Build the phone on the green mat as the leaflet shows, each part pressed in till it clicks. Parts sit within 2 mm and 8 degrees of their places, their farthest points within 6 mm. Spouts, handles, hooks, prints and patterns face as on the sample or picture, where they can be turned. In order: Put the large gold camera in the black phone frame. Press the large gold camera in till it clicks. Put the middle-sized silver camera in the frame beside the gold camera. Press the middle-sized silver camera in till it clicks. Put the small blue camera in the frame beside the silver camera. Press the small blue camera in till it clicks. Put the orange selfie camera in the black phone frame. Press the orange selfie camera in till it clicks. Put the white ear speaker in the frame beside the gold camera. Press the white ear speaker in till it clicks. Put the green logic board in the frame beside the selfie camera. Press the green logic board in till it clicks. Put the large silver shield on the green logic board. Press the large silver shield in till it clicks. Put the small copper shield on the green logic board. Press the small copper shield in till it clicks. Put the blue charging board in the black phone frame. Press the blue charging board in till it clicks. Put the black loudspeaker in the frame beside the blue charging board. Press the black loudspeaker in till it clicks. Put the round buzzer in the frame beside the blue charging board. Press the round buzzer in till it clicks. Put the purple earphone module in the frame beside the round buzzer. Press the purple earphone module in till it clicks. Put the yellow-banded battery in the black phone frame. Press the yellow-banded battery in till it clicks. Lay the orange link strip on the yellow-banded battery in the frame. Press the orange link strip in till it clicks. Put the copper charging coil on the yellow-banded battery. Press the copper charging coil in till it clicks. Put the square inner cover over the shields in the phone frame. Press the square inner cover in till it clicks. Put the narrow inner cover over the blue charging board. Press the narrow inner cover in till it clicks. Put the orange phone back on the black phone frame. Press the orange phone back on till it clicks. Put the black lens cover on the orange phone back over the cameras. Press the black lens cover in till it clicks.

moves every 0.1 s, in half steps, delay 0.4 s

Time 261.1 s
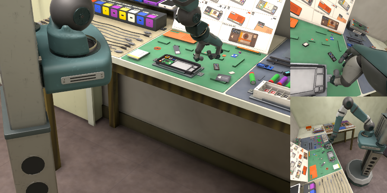C531 R552680612490598517594504533014t517526606i517566608m507544574e501548569

R525546492
R509524494502502500500
hold
R500500498
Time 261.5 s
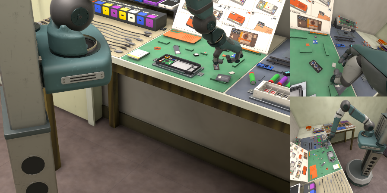C531 R569683609496596528599499516012t517527606i517566608m506543574e509555567

R500502500500500500500
R503506508500498500500
R508516523500496500500
R509522527500496500500
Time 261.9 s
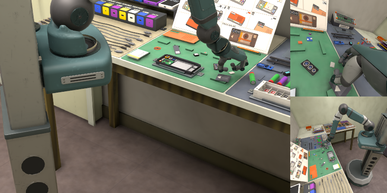C531 R572689608498596529599498513013t517527606i518566608m506544574e512560568

R505520515
R501514504
hold
hold
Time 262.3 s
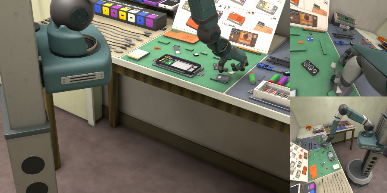C531 R573690610498596529599498514013t517527606i518566608m506544574e513562569

hold
Rt500505500i500495500
hold
R502500498t501504500i501495500
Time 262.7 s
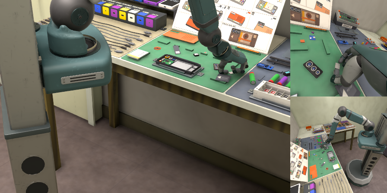C531 R574693612497596529599498515013t517527606i518566608m506544574e514565570

Ri501495500
Rt500502500i500495500
Rt500499499i500498499m500500499
Rt500501498i501497497m500500497
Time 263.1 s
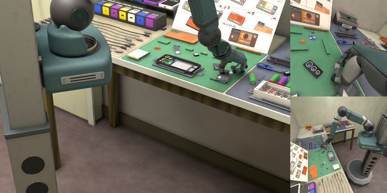C531 R574693612497596529599498515007t517531606i518562608m506544574e514565570

hold
Rt500504498i500496498m500500497
Rt500504499m500500497
Rm500500497
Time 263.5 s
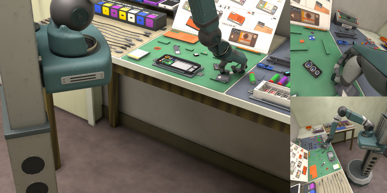C531 R574693612497596529599498515006t518530607i518560608m506543574e514565570

Ri501495498m500500497
hold
R498494502m500500497
R493484507500498500500
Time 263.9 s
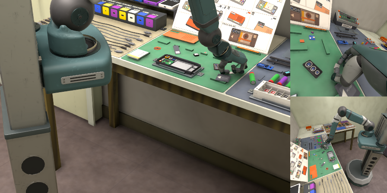C531 R574693612497596529599498515006t518531607i518561608m506544570e514565570

R493480509
Rm500501498
hold
hold
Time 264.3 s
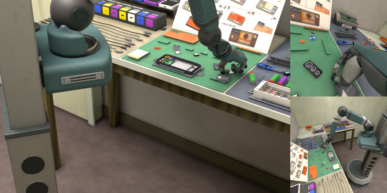C531 R574692612497596529599498515006t518531607i518560608m506544566e514565570

hold
R490494510500498500500
R478490524500494500500m500500501
R459492548500488500500t500503498i501496498
R442498567500482500500
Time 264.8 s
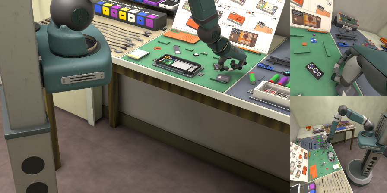C531 R573690613497596529599498516006t518531607i518560608m506545564e513563570

R433500581500480500500t499502498m500500501
R431500581500480500500
R438506574500482500500m500499501
R446514562500484500500
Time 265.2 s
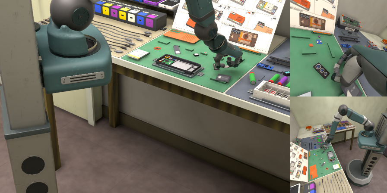C531 R569689618496596529598498520006t518531607i518560608m506545565e510561573

R466518540500490500500
R485518519500494500500
R495512507493488495500
R496504503485478493500
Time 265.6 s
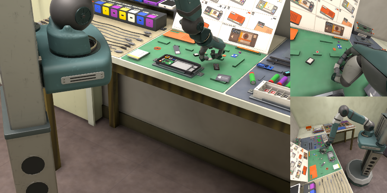C531 R555690634492596528594498534006t518531607i519560608m506544566e504562581

R498500502482474489500
R500500502482472487500
R500502502482472487500i500496499m500500501
R500502502484472487500
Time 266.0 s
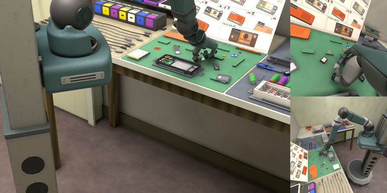C531 R551693639491596525591498541006t518531607i519561608m506544566e503565585

R498500502485472486500t500502499
R498502502485472484500i501496498
R498502502485472484500
R498502502485472484500
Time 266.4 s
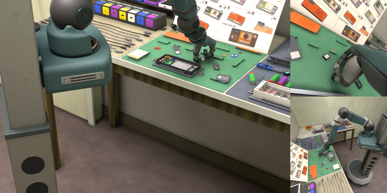C531 R551693639496599511581497558006t518532607i518561609m506544566e502564585

R498502502485472484500
R498502500485472484500
R496502501487472482500
R496502501489472482500
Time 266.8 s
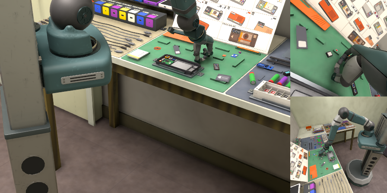C531 R551693639506600500567496574006t518532607i518561608m506544567e502564586

R496502499488472480500
R498502498488472480500
R498502498490474479500
R498502500492476479500t499501499i500497499
